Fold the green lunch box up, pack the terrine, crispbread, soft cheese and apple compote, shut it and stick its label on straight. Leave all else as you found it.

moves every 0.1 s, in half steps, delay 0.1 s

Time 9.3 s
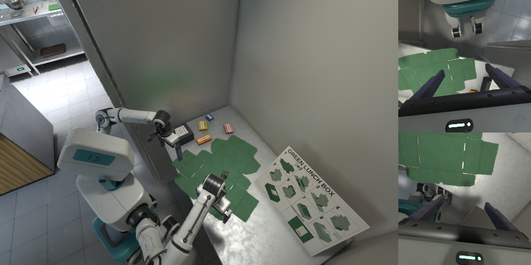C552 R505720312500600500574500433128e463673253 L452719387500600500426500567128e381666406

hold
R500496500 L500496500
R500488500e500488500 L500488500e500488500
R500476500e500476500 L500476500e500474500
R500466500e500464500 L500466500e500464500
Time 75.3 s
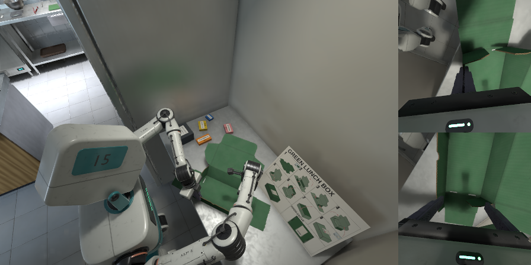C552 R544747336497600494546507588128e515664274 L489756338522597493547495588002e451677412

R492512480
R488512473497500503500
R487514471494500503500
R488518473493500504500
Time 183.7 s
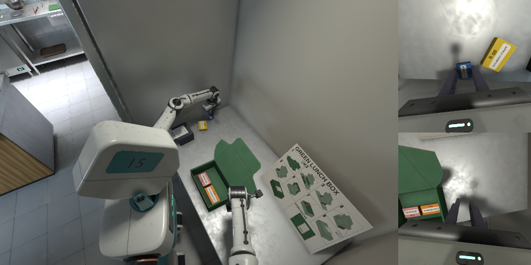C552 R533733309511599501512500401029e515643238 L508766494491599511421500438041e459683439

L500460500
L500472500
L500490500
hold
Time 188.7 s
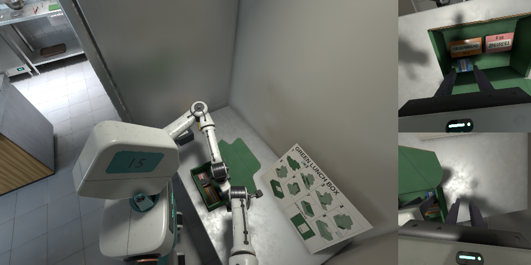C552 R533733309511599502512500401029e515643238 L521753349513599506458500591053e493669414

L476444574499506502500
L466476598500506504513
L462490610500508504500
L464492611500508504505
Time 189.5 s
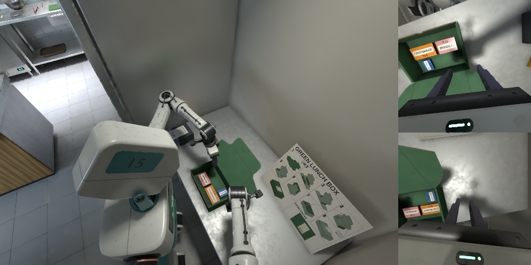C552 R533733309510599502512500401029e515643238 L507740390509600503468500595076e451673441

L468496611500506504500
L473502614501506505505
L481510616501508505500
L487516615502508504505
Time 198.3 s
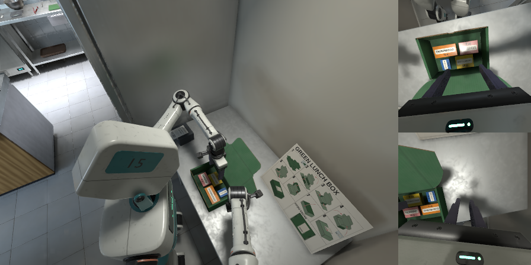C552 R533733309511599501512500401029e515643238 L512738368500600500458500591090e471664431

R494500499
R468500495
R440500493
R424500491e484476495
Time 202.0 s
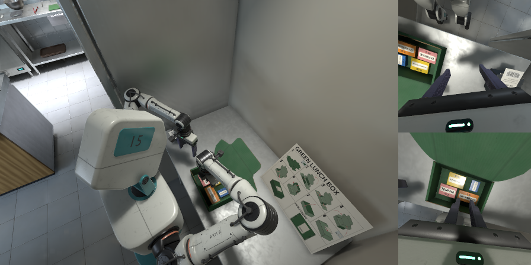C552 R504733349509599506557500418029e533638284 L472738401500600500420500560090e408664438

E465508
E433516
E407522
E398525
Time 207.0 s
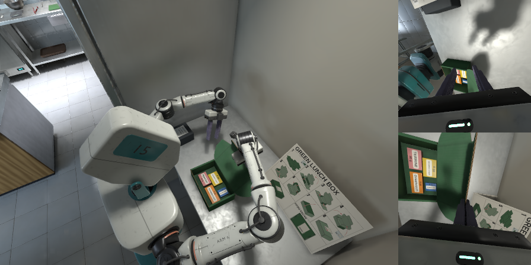C552 R552717363527595512587470540002e540648280 L509728415484587453581539543050e448675426

R504532500527498438500
R502530501528498436500
R498526499528498436500
R495522497528498436500
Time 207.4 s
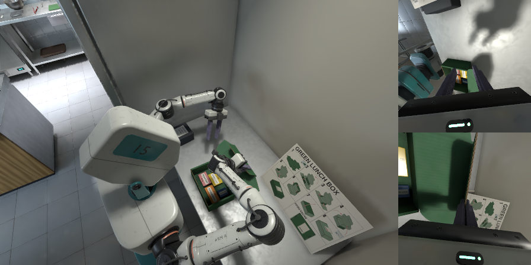C552 R553723363568566531560425527002e538645282 L509728415484587453581539543050e448674426

R492516498520498452500
R493508501512498475500
R488490497503500495500e493492510
R476468489496500509500
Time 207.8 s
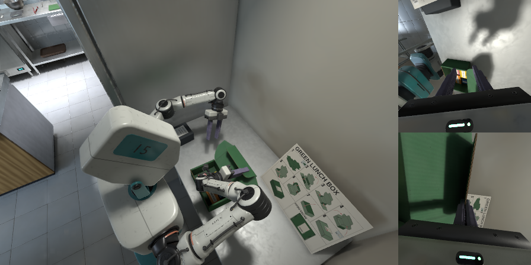C552 R552726363586532540529405513002e535653298 L509728415484587453581539543050e448674426

R464456483493500514500
R457454480494500513500
R455460479495500511500
R455466479495500511500
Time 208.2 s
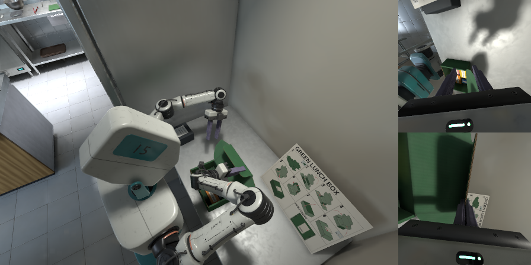C552 R545717359583541539537409517002e534645293 L509728415484587453581539543050e448674426

R466478484496500509500e492476485
R486490493
hold
hold
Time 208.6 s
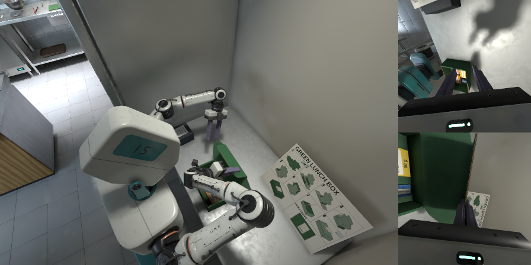C552 R538712356580547537543412520002e532640289 L509728415484587453581539543050e448675426

hold
L501500498
L504500491501502498500
L509500480501504498490
L516500466
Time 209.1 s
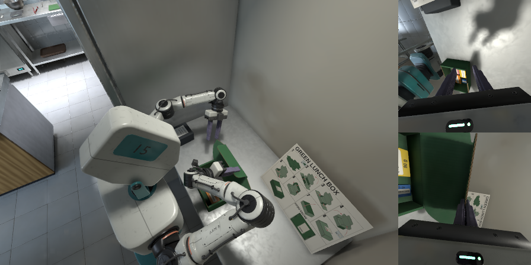C552 R538712356580547537543412520002e532640289 L509728414484587453582538543050e448674426

L523502456500502500472
L522502457
L516500466498500499466
L509500480
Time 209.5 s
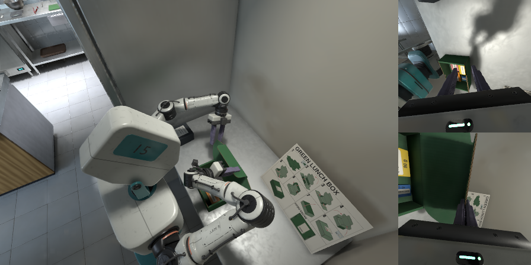C552 R538712356580547537543412520002e532640289 L513728406483587454583538542033e451675424

hold
hold
R500500500499500502518 L499500502500500500484
R499494497493500514500
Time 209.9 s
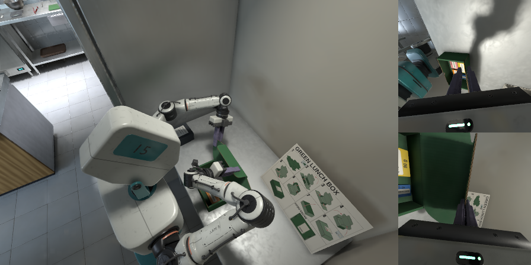C552 R538712356580547537543412520002e532640289 L515728403484587453583538541016e452675423

R496486494484502530528
R486462491479502545500
R475438488476500551500
R474426475481498544500
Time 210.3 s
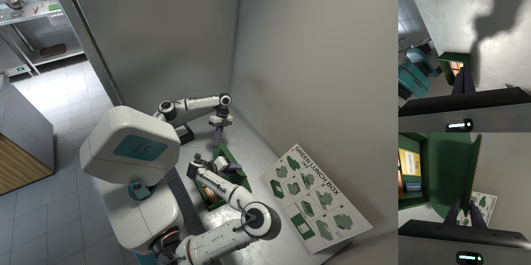C552 R536708355568567531561426528030e535638278 L515728404484587453583538541001e452675423

R483434461486498535505
R509474449491500542500
R527516447496502551500
R525524465499502535500
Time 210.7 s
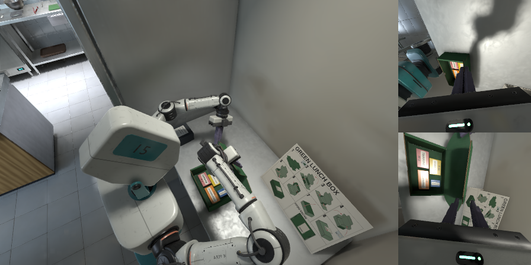C552 R533695347542588523581453536035e537639263 L514728404484587453583538542001e452675423

R510510487
hold
hold
hold
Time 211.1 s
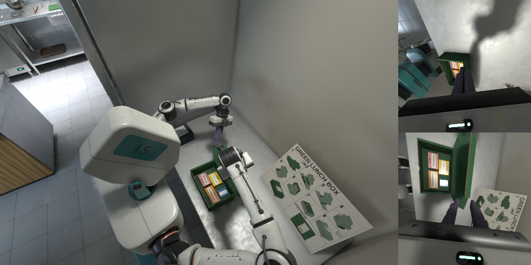C552 R536698342527594522587466535035e540645256 L515728404484587453583538541001e452675423

R500500500500500500500
Re491484496
Re477462492
Re469452490
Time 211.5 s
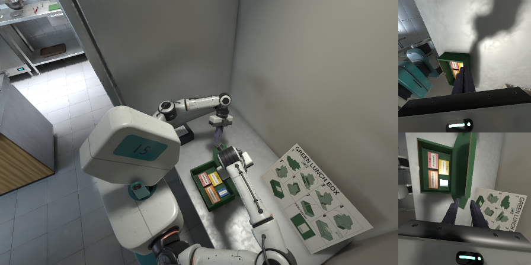C552 R537698342528594522587466535035e539644256 L515728404484587453583538541001e452675423

Re465452490
Re462454491
Re461456495
R500500500e460456497
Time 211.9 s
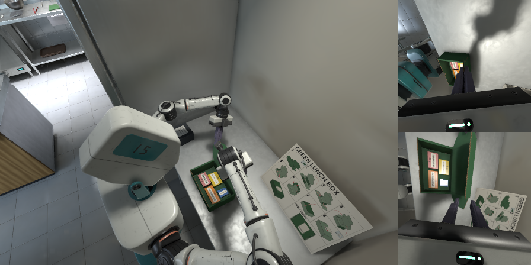C552 R536698342528594522587466535035e532633254 L515728404484587453583538541001e452675423

Re465462499
hold
hold
hold
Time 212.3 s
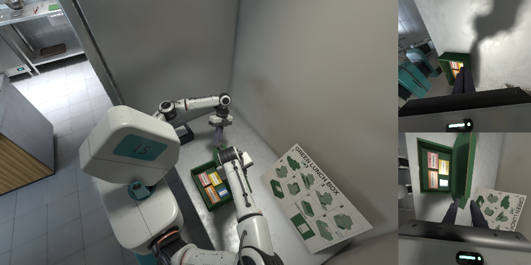C552 R536698343528593522587466535035e525626253 L515728404484587453583538541001e452675424

hold
R519514474498500528505
R535530448496502556510
R545540437498502565500e553580454
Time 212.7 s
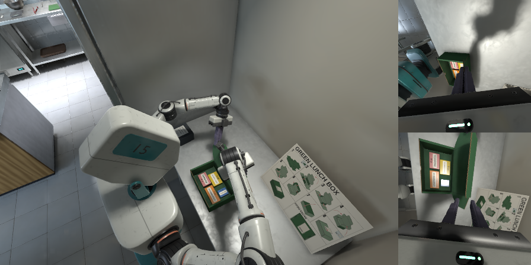C552 R538699341520596521590473536035e528629251 L514728404484587453583538541001e452675424

R541546442497502563513e541574469
R532564451498502552500e542580482
R526584459497502543500e540584490
R523596465498500537500e533574500
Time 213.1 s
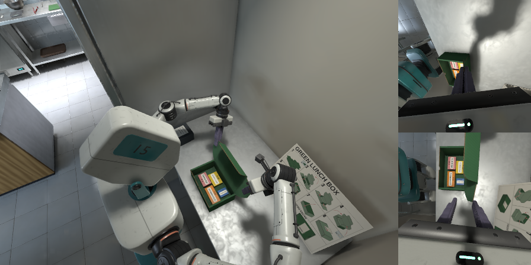C552 R546710328475595520592517534048e539647243 L515728404484587453583538542001e452675424

R520592472499500530500
R512556484499502517500
R504518495498502504503
R500500500499500497500
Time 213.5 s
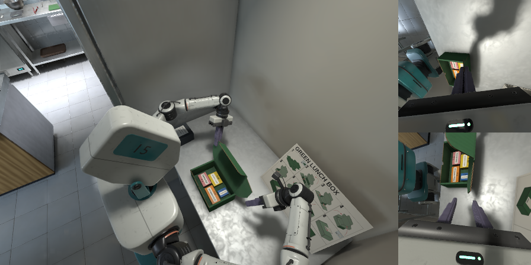C552 R551728322454587519586539533048e545661244 L515728404484587453583538541001e452675424

hold
hold
hold
R499498502
hold
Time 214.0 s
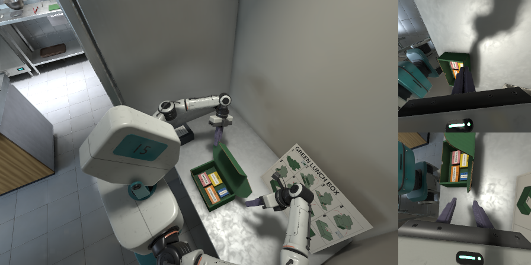C552 R551728322455587519586538533051e544661244 L515728404484587453583538541001e452675424

R499498513497502501500
R497500525496504503489e510510527
R490502540496502503500e511514534
R484502548499500502471e508504539
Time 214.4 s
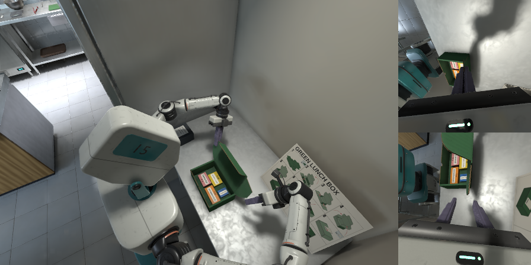C552 R550728325454587518587539531051e545661247 L515728404484587453583538542001e452675424

R483502545
R487500536
R493500519
hold
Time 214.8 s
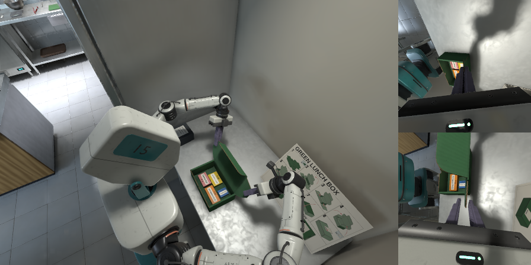C552 R547728334453587518586540531022e547662255 L515728404484587453583538542001e452675423

hold
R500500500500500500494
hold
R500500500500500500484
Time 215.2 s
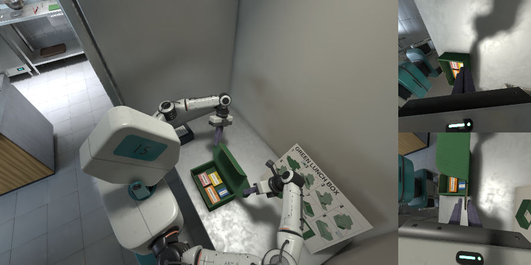C552 R547728335453587518586540531016e547662255 L515728404484587453583538541001e452675424

hold
hold
hold
R495498497488524501500 L497498496509476509500
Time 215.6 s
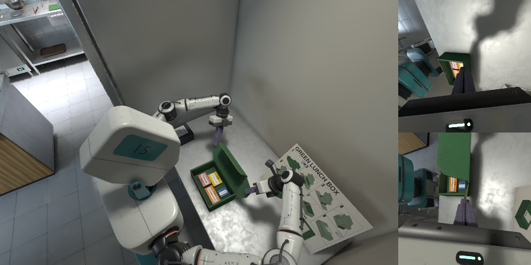C552 R547728335454587518586539532002e547662255 L514728404483586452582539542001e452675423

R489496499478546501500 L494496495515452520500
R487494500474552499500e488468497 L491494491518446522500e476478518
R486494502472550498500e491472500 L492494489519446520500e476472513
R482494505474550494500e493480501 L491494487521448516500e474472512
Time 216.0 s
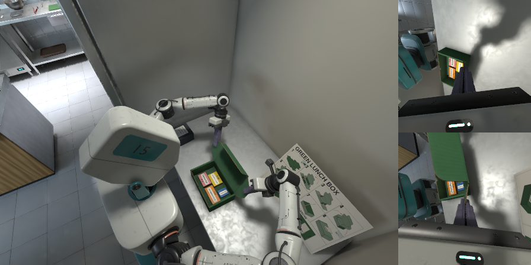C552 R545727335459590518591541502002e545657253 L513727402487589456563542566001e448673426

R480494506476550491500 L491494482524448516500e473472510
R479494508475550488500 L491494481524446514500e478468505
R480496510475550488500 L492494479525446512500
R481496511476550489500 L495496478525448512500
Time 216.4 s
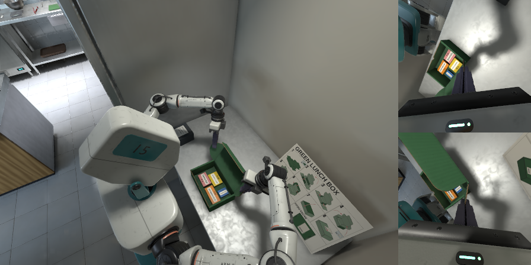C552 R541725336472595514586531460002e543650254 L511725399493595469526532591001e442666429

R479498512476550489500e489474532 L498498477524448511500
R473500510483550481500e485468528 L492500474526450501500
R468502507491548472500e470450521 L485502471529452489500
R464504505495546469500e460440528 L481504469527452484500
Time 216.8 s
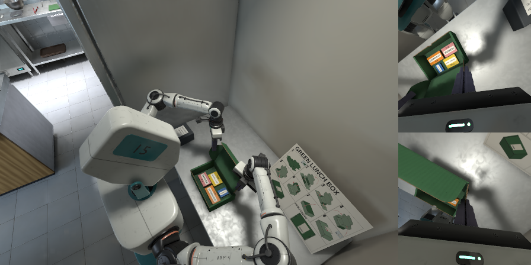C552 R536724338488599507566513426002e539642260 L510724393498599486487513598001e440658427

R464508505499544469500e452438537 L482508472525454481500
R465512499508534464500e449442529 L477512474523466471500
R462516491513520462500e459458521 L471516477521480466500
R475512493509508476500e481480513 L478514485511490476500
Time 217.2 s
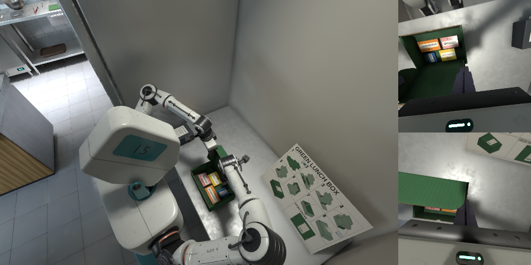C552 R528725339518598508541500409002e528628266 L505725387518598509456500590001e434649426

Re497498507
R502504501
L502504501
hold
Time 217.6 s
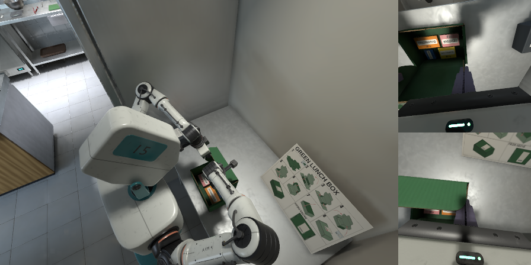C552 R525726338530595512538500408002e525626267 L503726385528595516452500588001e431647426

R502504501 L502504501
R503504504 L503504504 B498500499
R506504505 L506504505 B497500499
R508504506 L508504506 B495500499
R509504509 L510504507 B494500498
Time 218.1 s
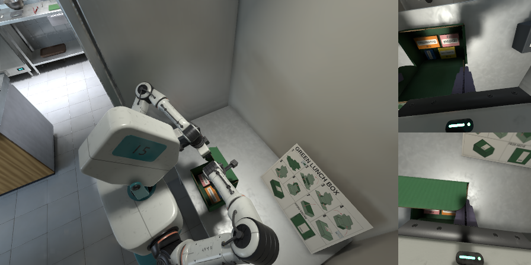C552 R525726338530595512538500407002e525626267 L503726385528595515453500588001e431647426

R511504510 L511504510 B493500497
R513504510 L513504510 B493500497
R515504511499500502500 L515504511 B492500497
R517504512 L517504512499500502500 B490500496
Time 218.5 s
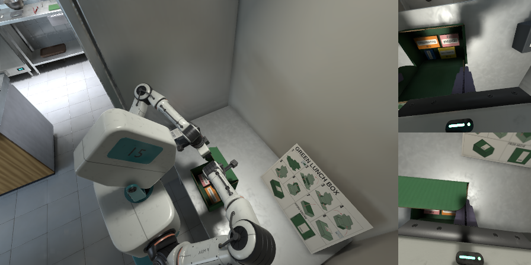C552 R525726338530595512538500407002e523627266 L503726385528595515453500588001e430648424

R518504515499498502500 L518504515 B489500496
R519504515 L518504515499500502500 B488500496
R520504518 L519504517497498501500e504502500 B488500495
R522504521499500502500 L521504518 B487500495
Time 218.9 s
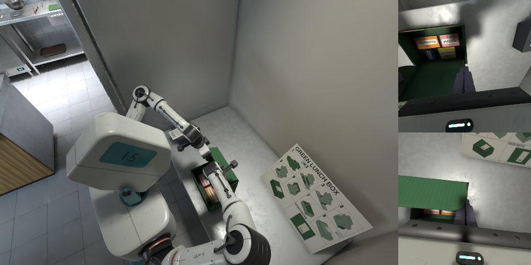C552 R525726337530595512538500407002e520628264 L503726385528595516453499588001e428649422

R523504521499498502500 L521504518 B486500495
R524504521 L522504520499498502500 B485500494
R525504522e504508517 L522504520 B485500494
R525504524499498502500 L521504522 B484500494
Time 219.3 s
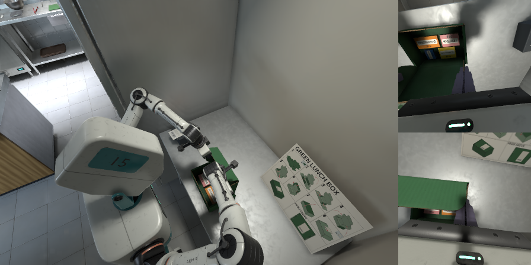C552 R525726337530595512537500407002e516630262 L503726385528595515453499588001e426649418

R526504526 L520504524497498501500 B484500494
R526504526499498502500 L522504524 B484500494
R526504526499498502500 L522504524499498502500 B484500494
R526504526499498502500 L523504524 B483500494
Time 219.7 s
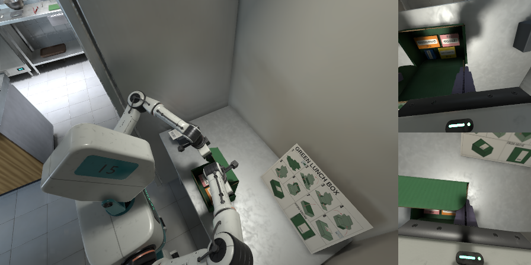C552 R525726337529595512537500407002e511633260 L504726384528595515453500588001e423651415

R526504526 L523504524499498502500 B483500494
R527504525499498502500 L523504524 B483500494
R527504525 L521504523497498501500e508504497 B484500494
R525504524499498502500 L521504523 B484500494
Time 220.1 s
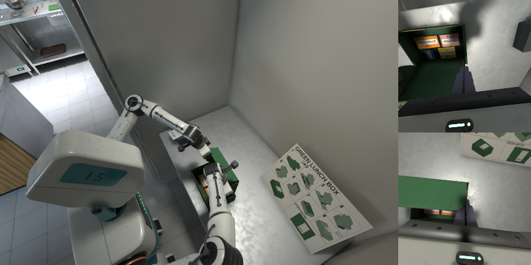C552 R525726337529595512537500407002e505636258 L504726384528595515453499588001e420652410

R525504524e502510524 L521504523499498502500 B484501494
R525504524 L520504520 B485501494
R523504523499498502500 L520504522 B486500495
R522504523 L520504520497498501500 B486500495
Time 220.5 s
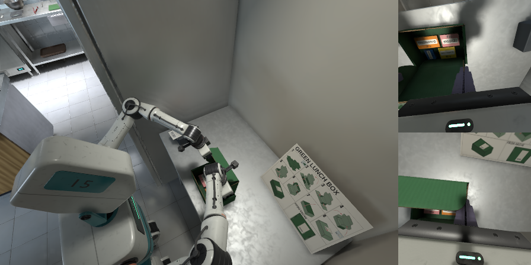C552 R525726337529595511536500407002e499638258 L504726384528595515454499589001e418653406

R522504523500498500500 L519504519 B486500495
R520504522500498500500 L517504519500498500500 B487500495
R519504519 L515504518 B488500496
R517504518499498502500 L514504515497498501500 B489500496
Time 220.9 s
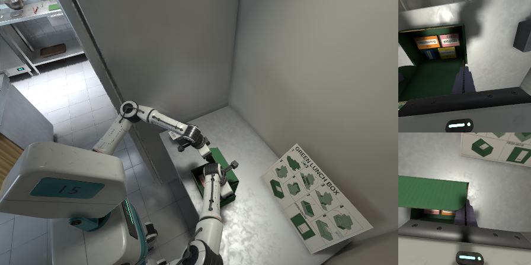C552 R525726337530595512537500407002e494641257 L504726384528595515453499588001e416654402

R515504518 L511504517 B490500496
R513504517 L510504514 B491500497
R512504515499498502500 L510504514499498502500 B492500497
R510504514 L506504513 B493500497
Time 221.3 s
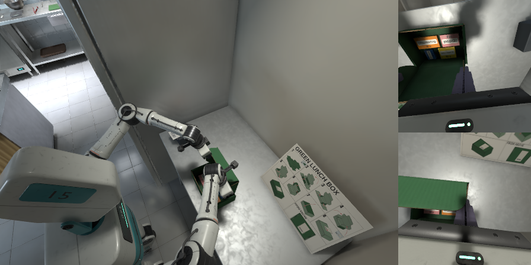C552 R525726337530595512537500407002e490644258 L503726384528595515454500589001e414656400

R506504513 L505504510 B494500498
R505504510 L503504509 B495500499
R503504509499498502500 L501504509497498501500 B497500499
L500504506 B498500499
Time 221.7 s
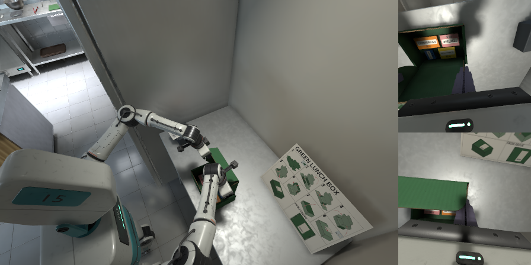C552 R525726337530595512537500407002e488646258 L503726384528595515454499589001e413656398

R499504504 L501504504
R498504506 L499504504
hold
hold
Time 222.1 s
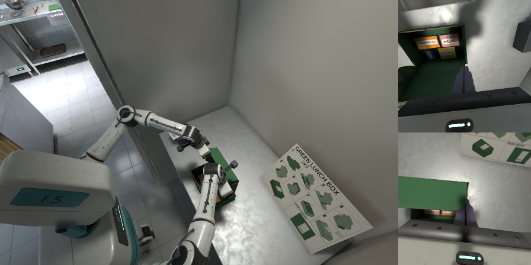C552 R525726337530595512537500407002e487646258 L503726384528595515453500588001e413656398

R497504501
hold
hold
R490510497507500485500 L490510497507500485500
R480520491514498471500e493468470 L479518493514498471500
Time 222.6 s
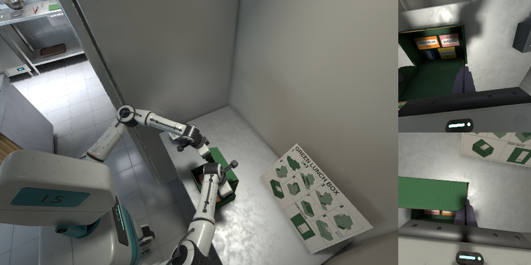C552 R525726337531594512537500407002e487646258 L503726385530594516453500588001e413656398

R471526486515498467500e499482470 L472524489515498467500
R473526485512500468500e505500485 L474524490514498469500
R477528486512500468500e501502503 L478528491514500469500
R479532487513500466500e504514514 L478530491516500469500
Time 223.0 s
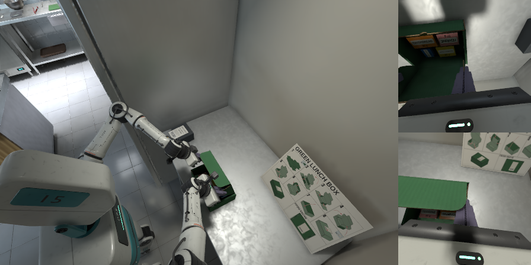C552 R520731335556579524538502408002e486642253 L497731382554579528453501588001e402656404

R478532489515500467500e512534523 L480532491516500469500
R482534490514502469500e512544535 L482532492514500469500
R483534493514502469500e516562541 L485534495514500469500
R485536493515500467500e524588537 L487534496514500469500
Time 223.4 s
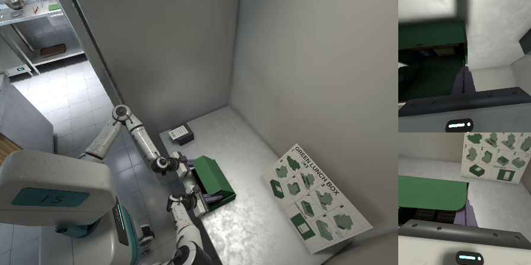C552 R515737333575557533539503408002e488647258 L493737380573557537454503589001e401664408

R489536494515500467500e523604533 L489536494515500467500e515590505
R493534496514500471500e517604526 L493532496514500469500e506602506
R494522498507500483500e508566513 L497520497507500483500e499566502
L501506498501500496500
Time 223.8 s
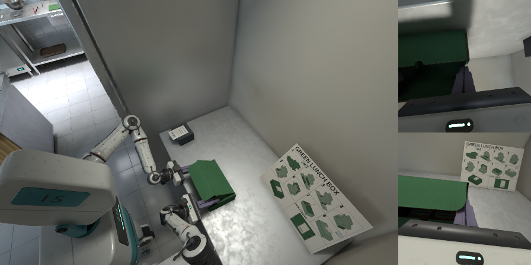C552 R513744331586532539540504408002e492669266 L490744379585532542454504589001e403683409

R500502500499500504500
L500502500
R500502500499500502500
hold
L500502500499500502516
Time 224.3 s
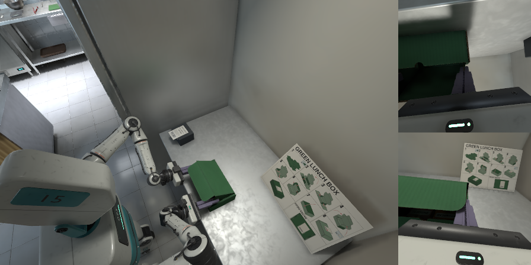C552 R512744331587532539539504408002e493672266 L490744379585532542454504589001e403686409

L500500500
L500496500
hold
R500504500 L496496499
L478490491
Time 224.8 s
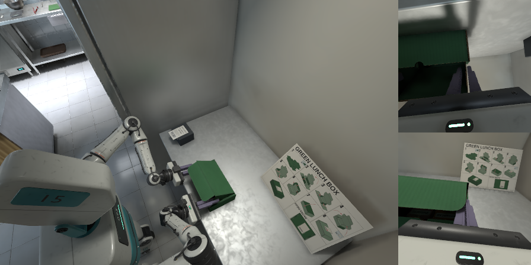C552 R512744331587532539540504408002e493671266 L490744379585532542454504589017e403686409

L458482480
L452482478e492498504
L457482490500500500503e480500508
L467476529501504504500e424494528
